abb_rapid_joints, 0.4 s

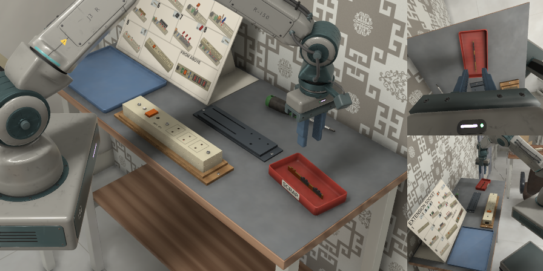R joints -35 50 -43 84 37 61 42, 638 96 137, -1 1 -100, -84 -54 0, 30. Torso joints 581. Base. Camera 434 -976 951, -1 80 -60, 100 1 -1
MoveAbsJ [-35.3,49.6,-42.5,84.3,36.7,60.9,41.8], vmax, fine, tool0;
g_MoveTo 29.9;
Set_torso [580.9];
Set_base [0.0,0.0,0.0];

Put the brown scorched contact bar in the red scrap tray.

MoveAbsJ [-35.6,47.4,-43.5,82.9,34.8,64.1,43.0], vmax, fine, tool0;
